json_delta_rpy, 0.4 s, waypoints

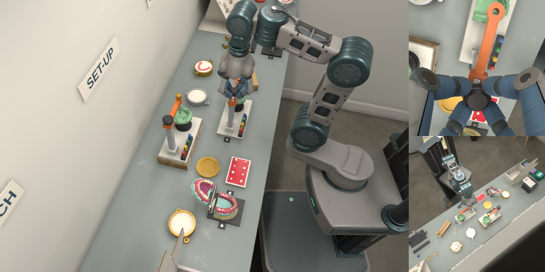R 451 -183 228, 0 0 -100, -71 71 0, 25, tips 0 -21 156, 22 0 156, 0 22 156, -22 0 156. Base. Camera 539 509 947, 1 -58 -82, -100 -1 0

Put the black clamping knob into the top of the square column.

{"arm": {"position": {"x": 0.1, "y": 0.0, "z": -10.5}, "grip": 0.06, "thumb": {"thumb_x": 0.0, "thumb_y": 25.0, "thumb_z": -14.0}, "index": {"index_x": -38.1, "index_y": 0.0, "index_z": -26.4}, "middle": {"middle_x": 0.0, "middle_y": -39.3, "middle_z": -27.5}, "ring": {"ring_x": 38.0, "ring_y": 0.0, "ring_z": -26.4}}, "base": {"forward": 0.3, "left": 0.0, "turn_left": 0.0}}
